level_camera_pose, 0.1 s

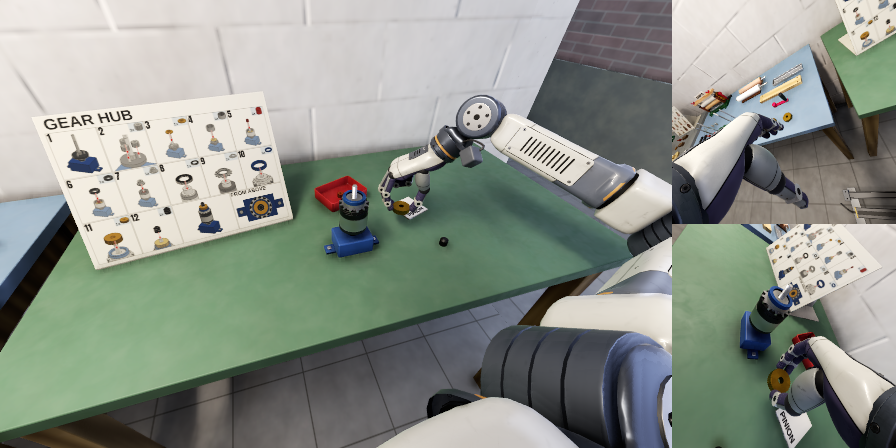R 146 365 490, 0 100 0, -97 0 25, 32, tips 16 23 124, 24 70 125, 7 70 125, -10 40 58, -21 40 53. L -596 203 -110, 0 100 0, 58 0 -81, 96, tips 15 12 123, 21 -106 124, 4 -106 125, -13 -107 122, -28 -104 102. Base. Head -36 41. Camera 1292, 0 65 76, 100 0 0
R537591373500600500403500525032t500500500i500500500m500500500r500500500l500500500 L351551223500600500558500419096t500500500i500500500m500500500r500500500l500500500 B500500500 E500500

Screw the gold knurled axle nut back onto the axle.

R532578370500600500403500525017t501514497i499492498m500492498r500501498l500501498
